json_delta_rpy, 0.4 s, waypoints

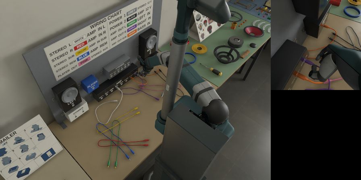R 258 679 54, -49 42 -77, 84 1 -54, 11, tips 18 29 107, 17 66 108, 7 44 74. Base. Camera -591 -164 1326, 44 46 -77, 72 -70 0

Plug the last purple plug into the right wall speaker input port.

{"arm": {"position": {"x": 13.5, "y": -115.9, "z": 57.8}, "rotation": {"roll": -0.1, "pitch": 0.2, "yaw": -4.8}, "thumb": {"thumb_x": -0.1, "thumb_y": -0.1, "thumb_z": -0.6}, "index": {"index_x": 0.0, "index_y": -0.3, "index_z": -0.1}, "middle": {"middle_x": 0.0, "middle_y": 0.1, "middle_z": 0.2}}}
